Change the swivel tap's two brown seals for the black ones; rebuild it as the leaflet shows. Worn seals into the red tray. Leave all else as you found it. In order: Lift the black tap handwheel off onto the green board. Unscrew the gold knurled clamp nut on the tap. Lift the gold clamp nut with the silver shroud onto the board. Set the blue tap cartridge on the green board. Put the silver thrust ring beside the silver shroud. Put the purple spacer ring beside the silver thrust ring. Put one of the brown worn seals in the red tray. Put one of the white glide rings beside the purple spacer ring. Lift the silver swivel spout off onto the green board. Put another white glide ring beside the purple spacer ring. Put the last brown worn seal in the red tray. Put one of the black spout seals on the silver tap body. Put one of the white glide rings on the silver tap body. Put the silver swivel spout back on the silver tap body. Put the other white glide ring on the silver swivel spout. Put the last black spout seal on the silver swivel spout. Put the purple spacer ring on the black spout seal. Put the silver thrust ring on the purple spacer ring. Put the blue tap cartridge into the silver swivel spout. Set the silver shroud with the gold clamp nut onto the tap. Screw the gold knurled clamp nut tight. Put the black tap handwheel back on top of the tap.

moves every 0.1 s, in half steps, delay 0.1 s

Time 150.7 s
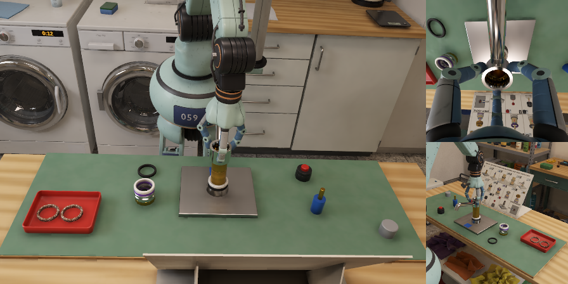C538 R514655432496600500586504448047t500470646i527516646m471516646e504536499

R500542500
R499542502
R499542502i465484480m535481480
R500538500
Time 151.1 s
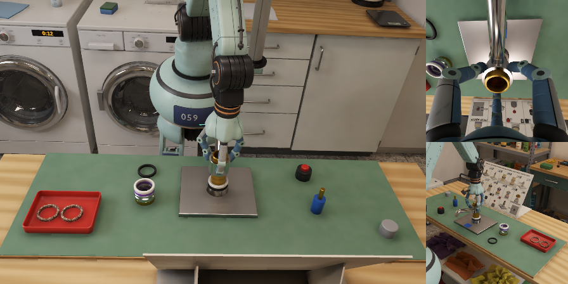C538 R514665432496600500586504448047t500470646i527516646m471516646e505540494

R500534500501500498500
R500524500
R499514502
hold
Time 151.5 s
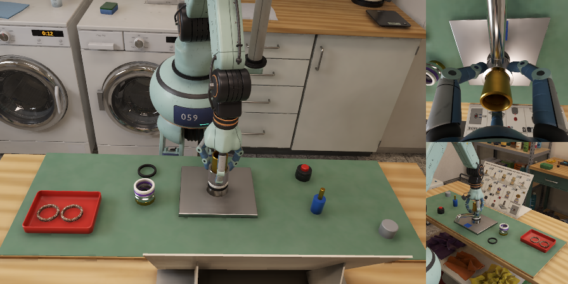C538 R514671432496600500586503448047t500471646i527516646m471517646e505543489

hold
R500498500
hold
R500500500500500500500t500520491i472487486m527484487
Rt500507498i490496497m510494497
Rt500499500i501500500m499500500
